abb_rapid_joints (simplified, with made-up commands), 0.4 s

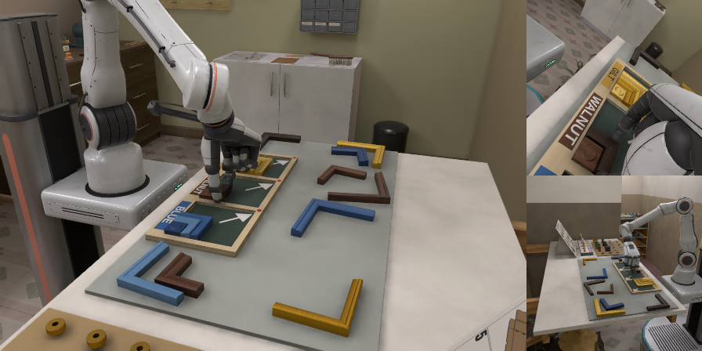R joints 29 5 117 1 96 -160, 418 -87 43, -1 -3 -100, -2 100 -3, 30, tips 22 32 176, 22 102 178, 9 64 89, -14 60 79, -31 59 72. Torso joints 389. Base. Camera 767 -878 472, -28 86 -42, 95 31 0
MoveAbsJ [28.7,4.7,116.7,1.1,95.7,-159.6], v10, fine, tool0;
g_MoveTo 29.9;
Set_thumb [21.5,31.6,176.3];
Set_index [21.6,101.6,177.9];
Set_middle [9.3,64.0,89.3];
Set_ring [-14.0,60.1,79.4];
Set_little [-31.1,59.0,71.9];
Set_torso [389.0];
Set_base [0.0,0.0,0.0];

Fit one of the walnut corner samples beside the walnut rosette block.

MoveAbsJ [29.0,4.3,117.1,0.9,95.3,-159.6], v10, fine, tool0;
g_MoveTo 32.1;
Set_thumb [21.7,29.5,176.4];
Set_index [21.8,103.7,177.9];
Set_middle [9.3,63.5,89.6];
Set_ring [-13.9,59.4,79.4];
Set_little [-30.3,58.7,72.2];
